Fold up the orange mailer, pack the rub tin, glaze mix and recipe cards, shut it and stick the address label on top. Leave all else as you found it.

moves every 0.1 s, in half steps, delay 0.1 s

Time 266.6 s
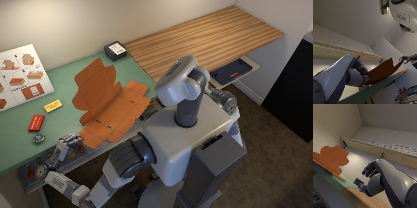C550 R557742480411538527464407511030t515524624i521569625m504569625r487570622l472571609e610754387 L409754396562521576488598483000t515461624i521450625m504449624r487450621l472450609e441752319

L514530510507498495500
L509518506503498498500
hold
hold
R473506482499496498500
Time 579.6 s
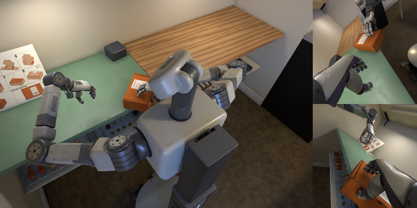C550 R490741459460591503409460506066t515506624i521587625m504587625r487588621l473589609e613699473 L415727442503600502423503436047t515484624i522422626m504422626r488422622l473419609e396703351

R455500516501518502500
R455500516501516502500
R454500514501516502500t499502500
R454500514500516500500e447530512
R454500514500518500500e446528510
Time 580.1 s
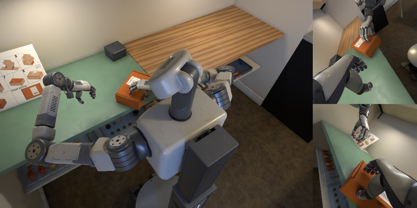C550 R478741463460591509411459521066t515506624i521587625m504587625r487588621l473589609e601709476 L415727442503600502423503436047t515484624i522422626m504422626r488422622l473419609e395703351

R455500516501518502500
R456500513501516502500
R456500513500516500500t499502501
R454500514500516500500
R457500515501516502500t500503500
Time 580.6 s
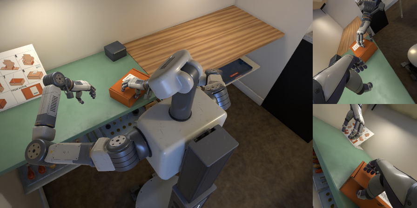C550 R466741467461591515416459534066t514506625i521587625m504587625r487588621l473589609e586717477 L415727442503600502423503436047t515484624i522422626m504422626r488422622l473419609e395703351

R460500513501516502500
R476500507t500501500
R496498501502504499500
R522486493501506497500t501500500
R541468486498510497500t501499500
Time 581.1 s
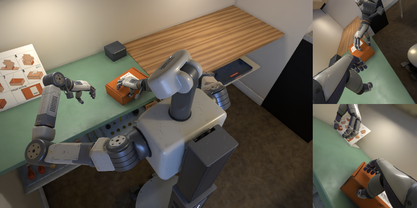C550 R460741469463591519419458542064t515508625i521587625m504587625r487588621l473589609e576721476 L415727442503600502423504436047t515484624i522422626m504422626r488422622l473419609e395703351

R553448500495512493500e523468516
R558434521494514492500t500499500e527450522
R565434538496514491500e541444521
R569444545495514493500e555448513
R575460553495512493500
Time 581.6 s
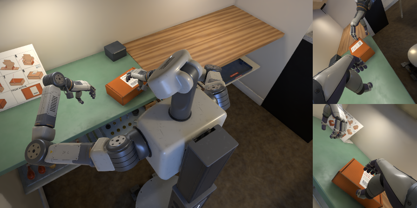C550 R475726474471594520423465553065t515507625i521587625m504587625r487588621l473589609e583712480 L415727442503600502423504436047t515484624i522422626m504422626r488422622l473419609e395703351

R577474559495510493500
R579482562497510495500
R580488564498510497500
R580490564498508497500
R580488564497508495500
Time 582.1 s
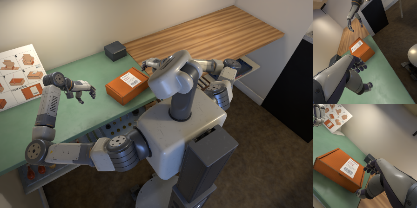C550 R496720490476595520427469561065t515507625i521587625m504587625r487588621l473589609e605701477 L415727442503600502423504436047t515484624i522422626m504422626r488422622l473419609e395703351

R580488564497510495500
R579490562498510497500
R570490556498508497500
R559492547498508497500
R534494528
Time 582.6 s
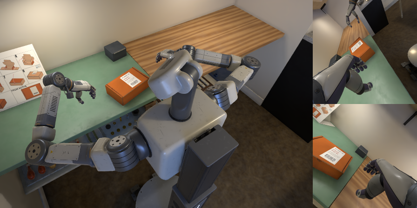C550 R517718505481596519431474567065t515507625i521587625m504587625r487588621l473589609e623689468 L415727442503600502423504436047t515484624i522422626m504422626r488422622l473419609e395703351

R511498509
hold
hold
hold
hold
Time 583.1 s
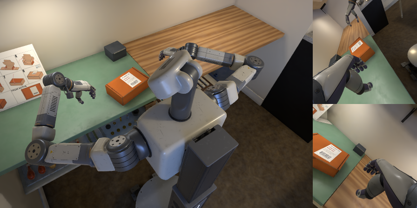C550 R519717508482597519432474568065t515507625i521587625m504587625r487588621l473589609e626687466 L415727442503600502423504436047t515484624i522422626m504422626r488422622l473419609e395703351

hold
hold
hold
hold
hold
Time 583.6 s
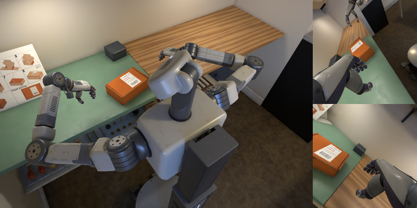C550 R519717508482597519432474568065t515507625i521587625m504587625r487588621l473589609e626687466 L415727442503600502423504436047t515484624i522422626m504422626r488422622l473419609e395703351

done
